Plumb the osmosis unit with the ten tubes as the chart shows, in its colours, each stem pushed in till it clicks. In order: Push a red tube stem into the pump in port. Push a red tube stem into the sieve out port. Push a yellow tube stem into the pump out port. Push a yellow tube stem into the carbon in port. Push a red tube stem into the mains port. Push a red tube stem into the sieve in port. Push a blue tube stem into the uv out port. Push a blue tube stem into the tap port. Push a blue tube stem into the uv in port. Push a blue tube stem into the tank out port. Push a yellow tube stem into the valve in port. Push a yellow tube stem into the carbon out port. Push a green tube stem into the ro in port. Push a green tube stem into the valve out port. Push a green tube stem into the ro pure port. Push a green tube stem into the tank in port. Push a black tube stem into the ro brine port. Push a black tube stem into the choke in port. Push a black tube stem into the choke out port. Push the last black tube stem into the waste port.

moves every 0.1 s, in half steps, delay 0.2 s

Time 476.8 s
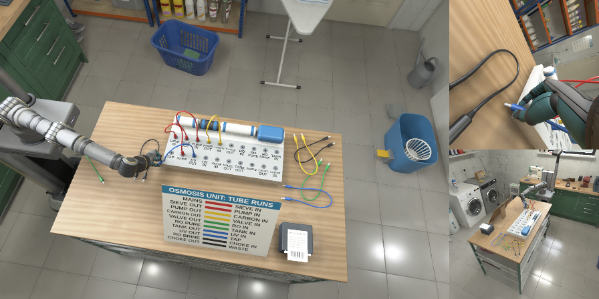C563 R432788383533594496522496597004t513528604i514552606m505537557e343741391

Rt500497500i500503500
Rt500498500
Rt500498500i499501500m500500502
Rt500498500
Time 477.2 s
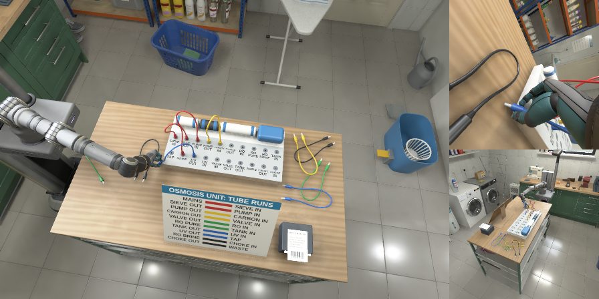C563 R432788383533594496522496597008t513525604i513555606m505537557e343741391

hold
Rm500500502
hold
R501500498m500500502
R502502499m500500502
hold
R502502501500500500500m500500502
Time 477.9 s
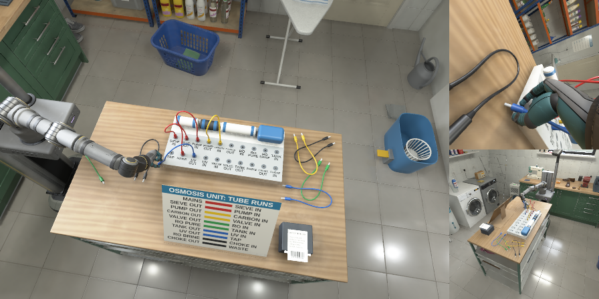C563 R432788383533594496522496597009t513524604i513555606m505536560e343742392

hold
hold
hold
Rt500504500i501494500
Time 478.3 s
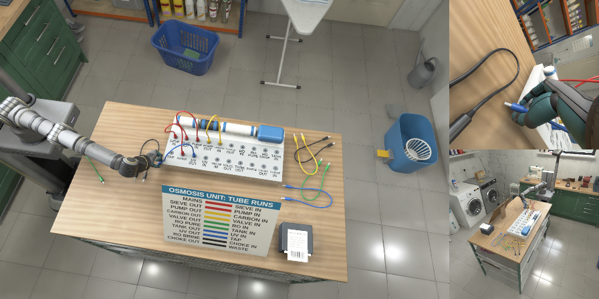C563 R433789383533594496522496597009t513524604i513555606m505536562e344744392

hold
Rt500504500i501493500
Ri500495500
Rt501507498i501491497m500500499
Rt502516495i503484493m500500497
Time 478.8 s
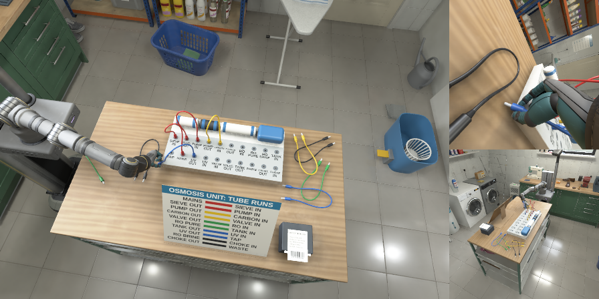C563 R433789383533594496522496597004t513526605i513550606m505536563e344744392

Rt502523491i504478489
Rm500500497
Rt503524490i503479490m500500497
hold
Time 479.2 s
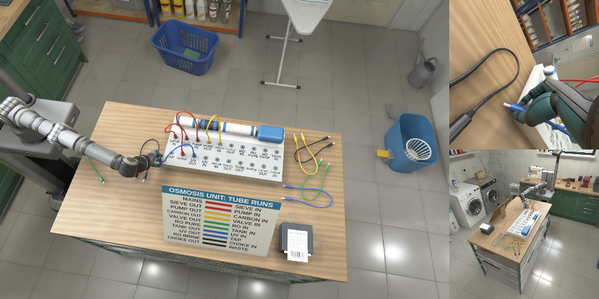C563 R433789383533594496522496597002t512527604i515547605m505536560e344744392

Rm500500497
hold
hold
R498478499t505523491m500500498e497478497
